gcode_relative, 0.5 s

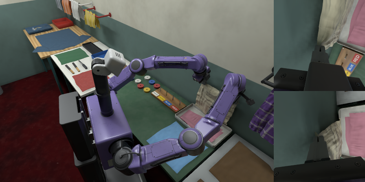R 717 -167 240, 51 15 -85, -82 -23 -53, 2. L 662 29 251, 51 15 -85, -82 -23 -53, 2. Base. Camera -2 -633 887, 25 73 -63, 94 -35 -3

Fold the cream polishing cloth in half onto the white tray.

T1 G91 G1 X0.0 Y0.0 Z0.0 A0.0 B0.0 C0.0 S0.9
T2 G91 G1 X0.0 Y0.0 Z0.0 A0.0 B0.0 C0.0 S1.2
